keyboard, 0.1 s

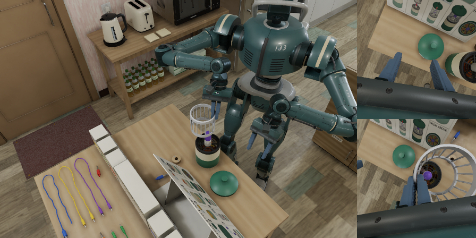R 97 836 781, -11 91 -40, -96 0 28, 6. L 250 900 644, -32 88 -34, -72 1 70, 56. Base. Camera 1944, -5 73 68, 100 6 0

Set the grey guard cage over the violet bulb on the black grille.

R> d4 f15 s2 x5
